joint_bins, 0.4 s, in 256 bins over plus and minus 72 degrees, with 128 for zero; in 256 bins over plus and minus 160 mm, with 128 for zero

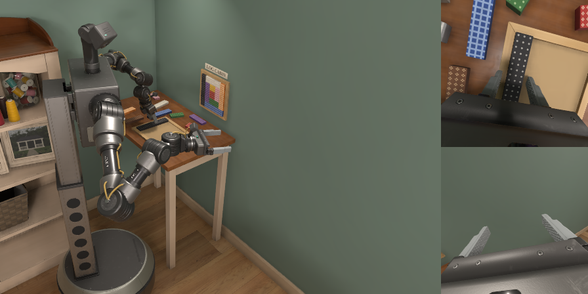R joints -20 60 49 143 -44 -37 -83, 469 -483 423, 100 -5 -7, -5 -100 -3, 110. L joints 56 67 -82 126 -71 -43 -18, 399 409 49, 32 11 -94, 33 -94 0, 51. Torso joints 844. Base. Camera -68 -1647 1224, 35 76 -54, 93 -37 7

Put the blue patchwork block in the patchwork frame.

128 128 128 128 128 128 128 255 129 139 136 102 144 148 89 133 128 128 128 128
